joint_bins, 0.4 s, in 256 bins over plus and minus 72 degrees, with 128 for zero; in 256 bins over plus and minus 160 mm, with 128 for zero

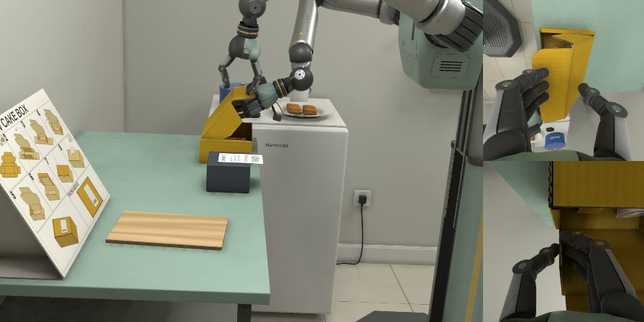R joints 101 30 -135 117 -19 -68 51, 633 -127 115, 89 5 -45, -9 99 -7, 0, tips 0 -13 145, 23 3 144, 0 3 145, -23 3 144. L joints 119 11 -120 83 -60 26 -16, 618 21 221, 13 -11 -99, 99 -2 13, 47, tips 0 33 145, 23 -31 147, 0 -32 147, -23 -31 147. Torso joints 803. Base. Camera 589 1846 559, 1 -95 -30, -100 -2 4

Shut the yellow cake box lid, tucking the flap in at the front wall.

145 148 114 146 148 157 96 4 128 124 129 128 133 129 128 132 128 128 131 128 126 126 128 127 129 126 129 96 128 128 128 128 128 128 128 128 128 128 128 128 127 128 128 128
